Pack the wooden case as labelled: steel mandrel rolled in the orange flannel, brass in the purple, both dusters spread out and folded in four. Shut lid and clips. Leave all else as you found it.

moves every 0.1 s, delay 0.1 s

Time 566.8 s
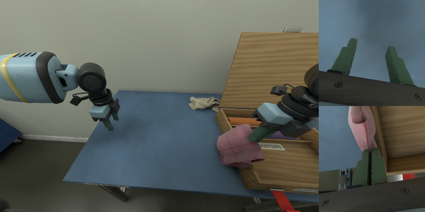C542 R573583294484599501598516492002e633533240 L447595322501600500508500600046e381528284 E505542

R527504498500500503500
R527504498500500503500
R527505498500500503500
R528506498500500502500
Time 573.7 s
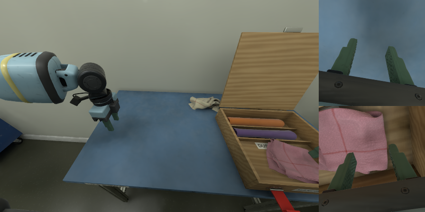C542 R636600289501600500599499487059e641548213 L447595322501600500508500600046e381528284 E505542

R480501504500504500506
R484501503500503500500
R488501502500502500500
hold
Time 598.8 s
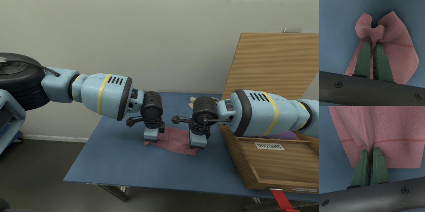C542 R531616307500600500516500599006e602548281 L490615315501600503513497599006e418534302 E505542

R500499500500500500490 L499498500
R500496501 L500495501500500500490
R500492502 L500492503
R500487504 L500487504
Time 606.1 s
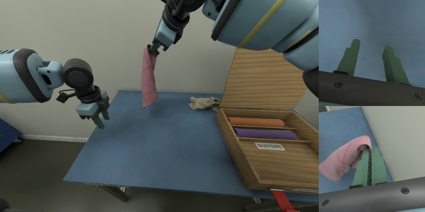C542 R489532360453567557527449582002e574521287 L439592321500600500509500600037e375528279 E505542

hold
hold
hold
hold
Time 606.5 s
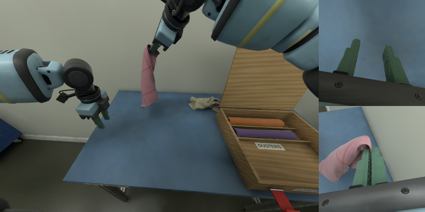C542 R489532360453567557527449582002e574521287 L439592321500600500509500600037e375528279 E505542

hold
hold
hold
hold
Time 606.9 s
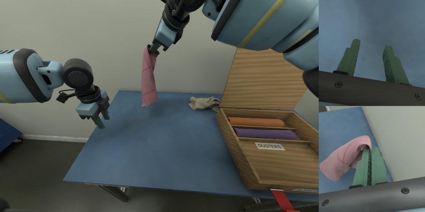C542 R489532360453567557527449582002e574521287 L439592321500600500509500600037e375528279 E505542

hold
hold
hold
hold
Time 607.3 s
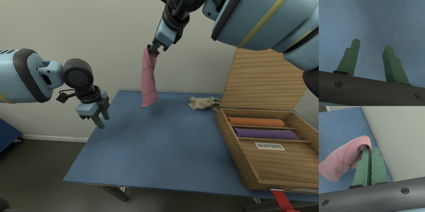C542 R489532360453567557527449582002e574521287 L439592321500600500509500600037e375528279 E505542

hold
hold
hold
hold
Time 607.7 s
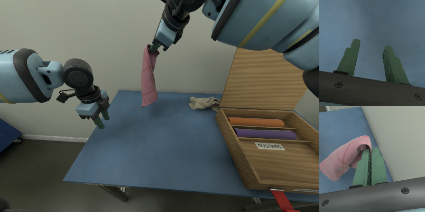C542 R489532360453567557527449582002e574521287 L439592321500600500509500600037e375528279 E505542

hold
hold
hold
hold
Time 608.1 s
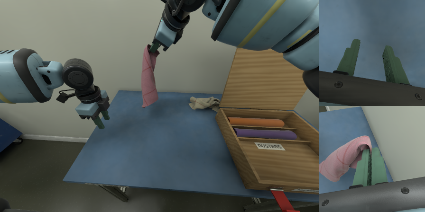C542 R489532360453567557527449582002e574521287 L439592321500600500509500600037e375528279 E505542

hold
hold
hold
hold
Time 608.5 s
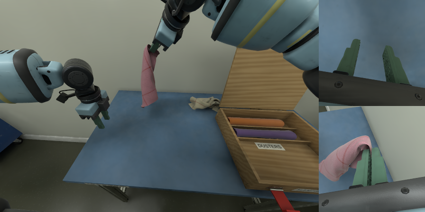C542 R489532360453567557527449582002e574521287 L439592321500600500509500600037e375528279 E505542

hold
hold
hold
hold
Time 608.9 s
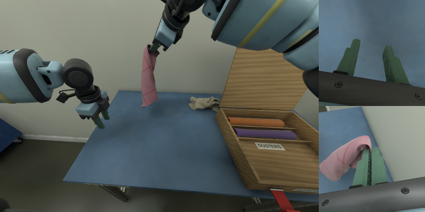C542 R489532360453567557527449582002e574521287 L439592321500600500509500600037e375528279 E505542

hold
hold
hold
hold
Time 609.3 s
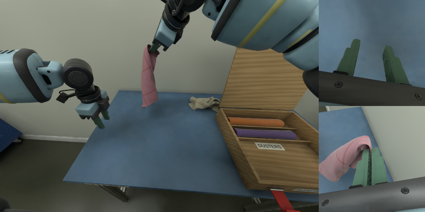C542 R489532360453567557527449582002e574521287 L439592321500600500509500600037e375528279 E505542

hold
hold
hold
hold
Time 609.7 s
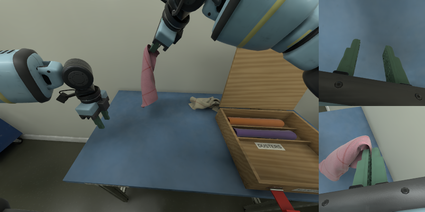C542 R489532360453567557527449582002e574521287 L439592321500600500509500600037e375528279 E505542

hold
hold
R499500500498501502500
R497501499495502504500
R496501499493504505500
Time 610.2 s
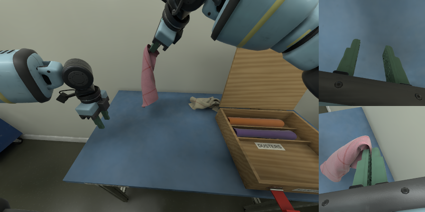C542 R489532360452568556528452583002e573521287 L439592321500600500509500600037e375528279 E505542

R495501499491506506500
R493501498489507508500
R492502497487508509500
R493502497487508509500
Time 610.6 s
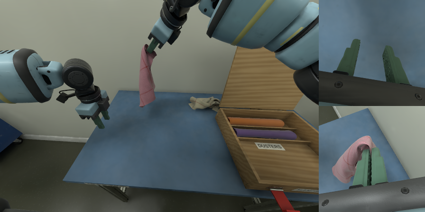C542 R486532359449571549542471586002e569522288 L439592321500600500509500600037e375528279 E505542

R492502497487508509500
R493502497487508509500
R492502497487508509500
R492502497487508510500
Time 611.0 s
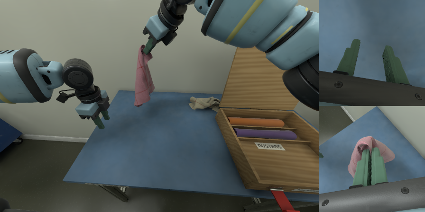C542 R483533358445573541554494584002e566523289 L439592321500600500509500600037e375528279 E505542

R492502498487508509500
R492502497487508509500
R492502497487508509500
R492502497487508509500
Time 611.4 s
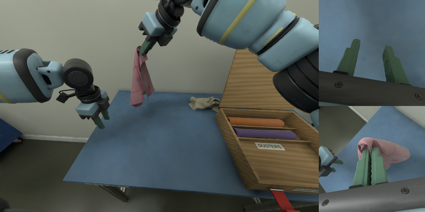C542 R480534356439572533563518575002e563525290 L439592321500600500509500600037e375528279 E505542

R492501497487508508500
R492502497487510506500
R493502497487511504500
R493502497487511503500
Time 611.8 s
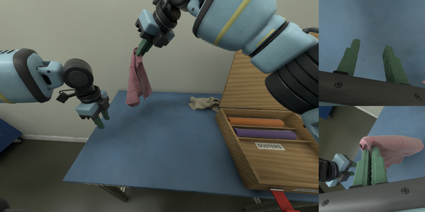C542 R476535355437572528569537562002e561526290 L439592321500600500509500600037e375528279 E505542

R493502497487511504500
R492503497487511504500
R493504497487512503500
R492503497487511503500
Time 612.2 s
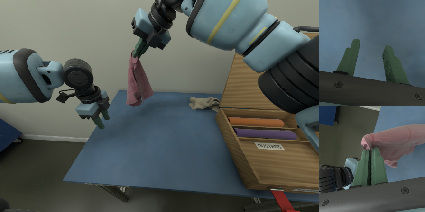C542 R473536354437574524576552538002e556525290 L439592321500600500509500600037e375528279 E505542

R492503497487511504500
R492503496487511504500
R493504496487511503500
R493504496487511503500
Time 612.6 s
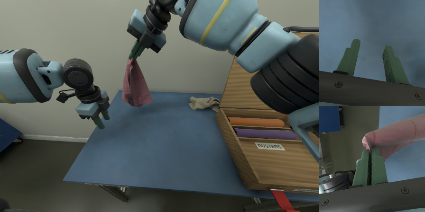C542 R470537353437575520577561517002e553525290 L439592321500600500509500600037e375528279 E505542

R492504496486512503500
R491504496486511504500
R492503497487511504500
R493503497488510503500
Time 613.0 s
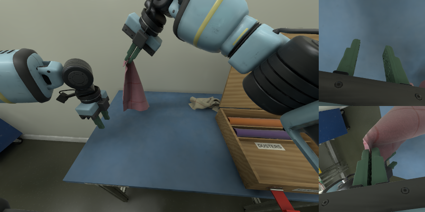C542 R466539351435575514574566488002e549526290 L439592321500600500509500600037e375528279 E505542

R493503497490509502500
R495503497492507502500
R496502498494505502500
R498501499497503501500
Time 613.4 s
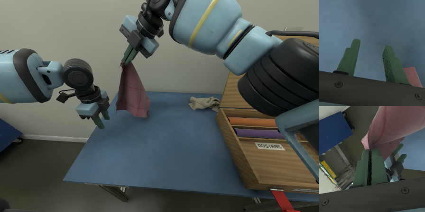C542 R464540350435575512570566471002e547526289 L439592321500600500509500600037e375528279 E505542

hold
hold
hold
hold
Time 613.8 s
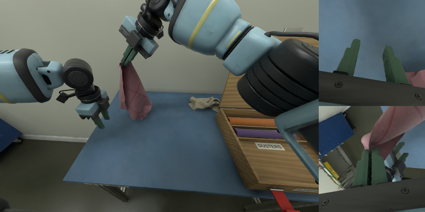C542 R463540350435575512570565470002e547526290 L439592321500600500509500600037e375528279 E505542

hold
hold
hold
hold
